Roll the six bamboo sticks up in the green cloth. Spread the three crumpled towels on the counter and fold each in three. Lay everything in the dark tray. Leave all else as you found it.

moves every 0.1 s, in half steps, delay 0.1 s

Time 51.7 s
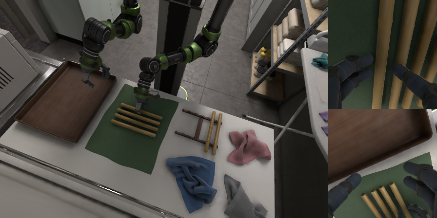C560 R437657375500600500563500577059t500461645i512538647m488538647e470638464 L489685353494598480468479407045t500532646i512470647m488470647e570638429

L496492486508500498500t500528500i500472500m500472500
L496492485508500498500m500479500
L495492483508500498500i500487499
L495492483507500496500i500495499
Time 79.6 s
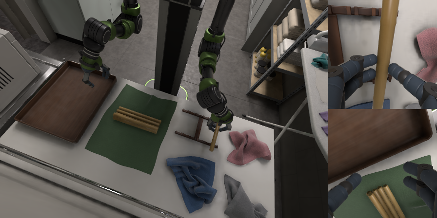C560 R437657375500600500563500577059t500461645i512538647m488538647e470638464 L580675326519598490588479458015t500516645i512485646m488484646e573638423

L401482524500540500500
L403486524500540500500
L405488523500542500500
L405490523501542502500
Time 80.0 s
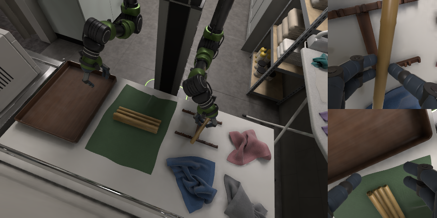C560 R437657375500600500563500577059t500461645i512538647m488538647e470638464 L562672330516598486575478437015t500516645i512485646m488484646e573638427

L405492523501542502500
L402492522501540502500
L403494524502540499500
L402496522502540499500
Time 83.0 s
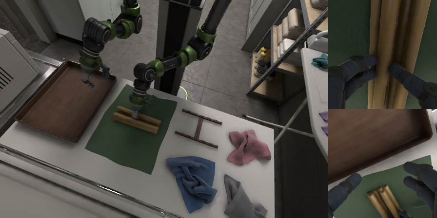C560 R437657375500600500563500577059t500461645i512538647m488538647e470638464 L486684345497600492467491406015t500517645i512485646m488485646e561636421

L500504500
hold
hold
hold
Lt500496499i500504499m500504499
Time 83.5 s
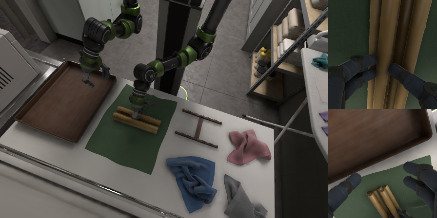C560 R437657375500600500563500577059t500461645i512538647m488538647e470638464 L486685345497600491468491406015t500517645i512485646m488485646e560636421

Lt500501500i500501500m500501500
Lt500502500i500498500m500498500
Lt500502500i500498500m500498500
Li500498500
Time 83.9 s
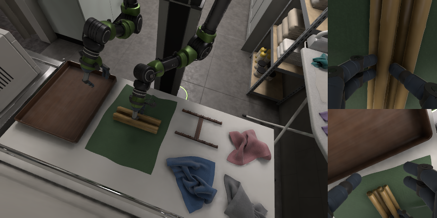C560 R437657375500600500563500577059t500461645i512538647m488538647e470638464 L486685345497600491467491406018t500519645i512484646m488483646e560636421

hold
Lm500499500
Li500498501
Lm500498500
Lm500499500
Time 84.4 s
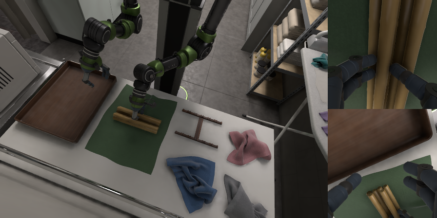C560 R437657375500600500563500577059t500461645i512538647m488538647e470638464 L486685345497600491467491406019t500519645i512483646m488483646e560636421

hold
Li500497501
hold
hold
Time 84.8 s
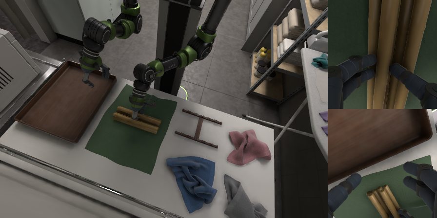C560 R437657375500600500563500577059t500461645i512538647m488538647e470638464 L486685345497600491467491406020t500519645i512483646m488482646e560636421

Lt500499500
Rt500502500i500498500m500498500 Lt500501500i500496501m500499500
Rt500510500i500490500m500490500 L502500501t500504500i500491501m500496500
R505498503t500512500i500488500m500488500 L502494501i500490501
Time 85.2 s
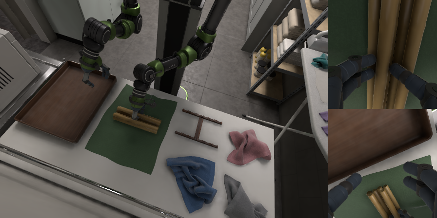C560 R437657375500600500563500577051t500466646i512533647m488534647e470638464 L486685345497600491467491406024t500521645i512479646m488480646e560636421

R510500506t500512500i500488500m500488500 L503484503i500491501
R516500506500498500500t500506499i500495499m500495499 L503472503t500502500i500496500
R523502508500494500500t500501500i500499500m500499500 L506460507i500502500
R530504511498490501500t500506498i500496499m500496499 L511450510
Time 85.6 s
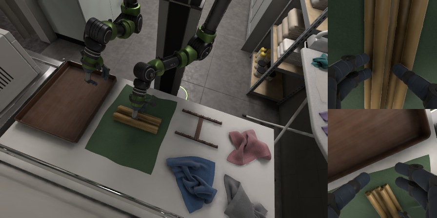C560 R439658375500600500562500578035t500474645i512526646m488526646e471638465 L486681345497600491467491406031t500523645i512473647m488478646e561636421

R543512515498486501500t500516495i500487497m500487497 L524452521m500499501
R561520521500480500500t500501500i500499500m500499500 L541460531502500499500i500502500
R573524524500478500500t500496502i500502501m500502501 L559474542504500499500
R579526527500476500500 L571482550506500498500
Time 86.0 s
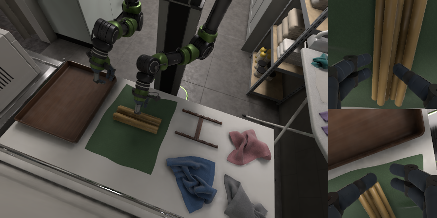C560 R450661379500600500552500585028t500477645i512523646m488523646e472638472 L494673351497600493467492406030t500524645i512477647m488477647e565637424

R577528525500478500500 L576488554506500498500
R573530524500480500500i500501500m500501500 L579490556505500497500
R568530523500482500500 L579492556505498497500
R566528524500484500500 L579496556507498496500
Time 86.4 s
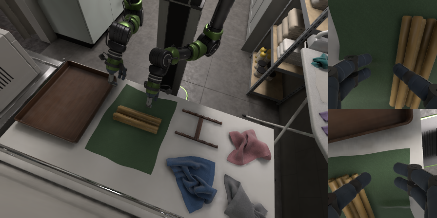C560 R462666383499600500542500591032t500475646i512524646m488524646e472637481 L506672359498600495468495406030t500524645i512477647m488477647e576638433

R561526521499484498500 L576498554508500498500
R557524518499486498500 L571498550506500498500
R545520515499488498500 L556498539504500499500
R532514512500492500500 L539498529504500499500
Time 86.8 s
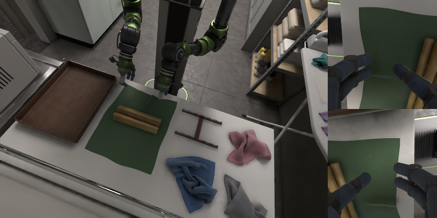C560 R472671386500600500533500594032t500475646i512524646m488524646e470637486 L519672369499600499468499405030t500524645i512477647m488477647e586637442

R517506508 L523498517
R507502504
hold
hold
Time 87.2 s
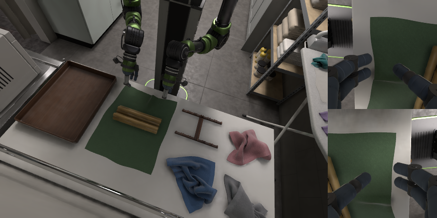C560 R474671387500600500533500595032t500475646i512524646m488524646e469637486 L521671370500600500468500405030t500524645i512477647m488477647e588637444

R501500502
L501500502
hold
R501498504 L501502502
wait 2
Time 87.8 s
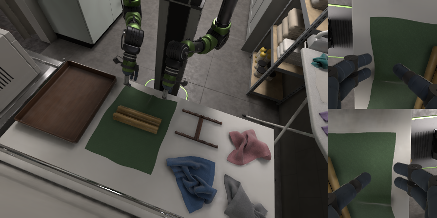C560 R474671387500600500533500595032t500475646i512524646m488524646e469637487 L521672370500600500468500405030t500524645i512477647m488477647e588637444

hold
R501502502 L501500502
R501512502e500512500 L501512502e499512498
R501530502e500530500 L501528502e499530498
R501548502e500546500 L501548502e500546500
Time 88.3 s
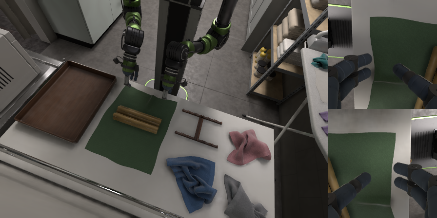C560 R474675387500600500533500595032t500475646i512524646m488524646e469638487 L521675370500600500468500405030t500524645i512477647m488477647e588639444

R500558500e501552502 L500558500e500552500
R500560500e501552502 L500560500e500552500
R501552502e500552500 L501552502e500552500
R501536502e501550498 L501538502e498550499
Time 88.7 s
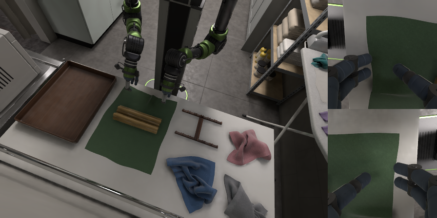C560 R474685387500600500533500595032t500475646i512524646m488524646e469647487 L521685370500600500468500405030t500524645i512477647m488477647e588648444

R501518502
hold
hold
hold
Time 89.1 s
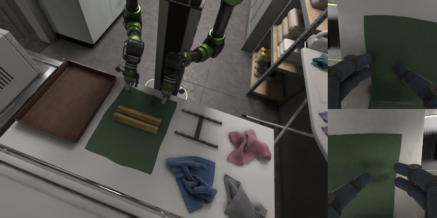C560 R474686387500600500533500595032t500475646i512524646m488524646e470652487 L521687370500600500468500405030t500524645i512477647m488477647e588652444

hold
R501502502 L501502502
R500504500 L501504502
R500508500502500499500 L500508500499500498500
R501512498 L499510498501500498500
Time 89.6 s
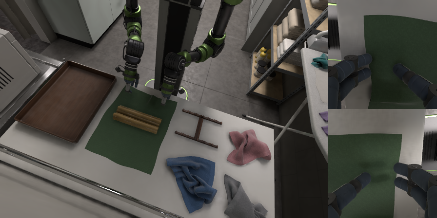C560 R474687387500600500533500595032t500475646i512524646m488524646e470651486 L521687370500600500468500405030t500524645i512477647m488477647e588652444

R501514496501500498500 L499512496
R499516496501500498500 L499514496502500499500
R499514496 L499512498
R499512498502500499500 L500510500502500499500
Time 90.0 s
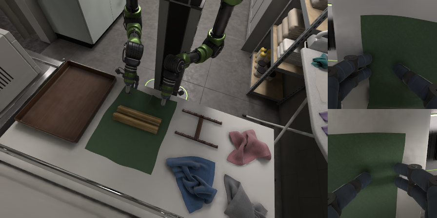C560 R474690386501600501533498595032t500475646i512524646m488524646e470652486 L521690369501600501468502405030t500524645i512477647m488477647e587652444

R500508500 L500508500
R500506500
Lt500501501
hold
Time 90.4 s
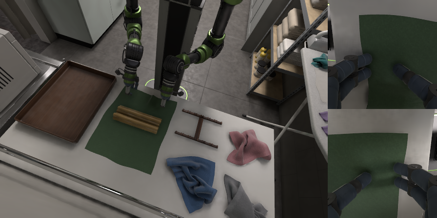C560 R474690385501600501533499595031t500476645i512524646m488524646e470652485 L521690369501600502468502405029t500523645i512477647m488477647e586652443

R501506502
Rt500498500 Lm500500499
Li500500499
Rt500503500i500496500m500496500 Lt500497501i500505500m500505500
Lt500496500m500504500
Lt500496500
Rt500504500i500496500m500496500 Lt500495500i500505500m500505500
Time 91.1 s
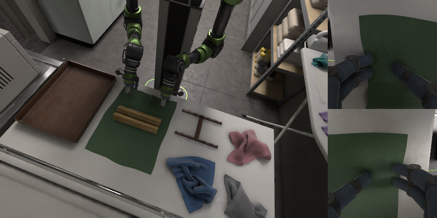C560 R474690385501600501533499595027t500477645i512521646m488521646e470652485 L521690368501600501468501405022t500520645i512481647m488480646e586652443

Ri500496500m500496500 Li500505500
Rt500504500i500496500m500496500 L503506503t500496500i500505500m500504500
Ri500496500m500496500 Lt500496500i500505500m500505500
Rt500504500i500496500m500496500 Lt500496500i500505500m500505500
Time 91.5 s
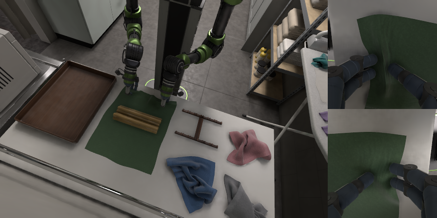C560 R474690385501600501533499595019t500480645i512517646m488517646e470652485 L521690369501600501468502405013t500515645i512486646m488485646e586652443

Ri500496500m500496500 Li500505500
Rt500504501i500496501m500496501 Lt500496500i500505500m500505500
Ri500496501m500496501 Li500504500m500504500
Rt500504500i500496500m500496500 Lt500497500i500504500m500504500
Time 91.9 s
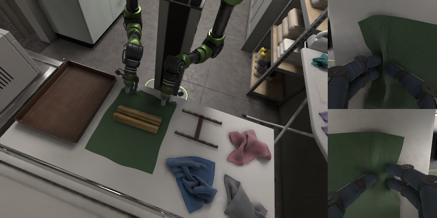C560 R474690385501600501533499595013t500483645i512514647m488513647e470652485 L521690369501600502468502405005t500512645i512491646m488490646e586652443

Rt500505500i500494500m500494500 Lt500497500i500504500m500504500
Rt500506500i500494500m500494500 Lt500497500i500504500m500504500
Ri500495500m500495500 Lt500499500i500505500m500504500
Rt500505500i500495500m500495500 Lt500501500i500505500m500504500
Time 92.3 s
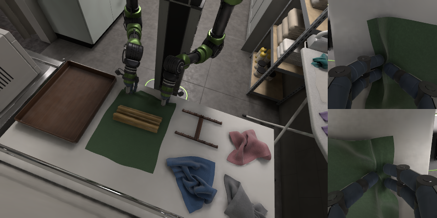C560 R474690385501600501533499595004t500487646i512508647m488507647e470652485 L521690369501600502468502405000t500511645i512494647m488494646e586652443

Rt500506500i500494500m500494500 Li500505500m500505500
Ri500494500m500494500 Li500501500m500501500
Ri500494499 Lt500490496i500507496m500507496
Rt500512495i500492496m500490496 Lt500480490i500514492m500513492
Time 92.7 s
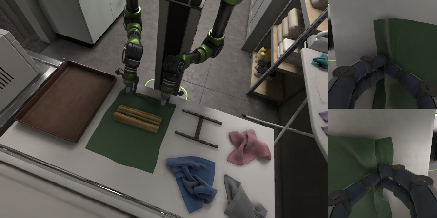C560 R474690385501600501533499595000t500489647i512503647m488504648e470652485 L521690369501600502468502405000t500512645i512497647m488497647e586652443

Rt500522488i500484491m500483491 Lt500474485i500519489m500518489
Rt500529483i500479488m500477487
Lt500477488m500517491
Lt500477488
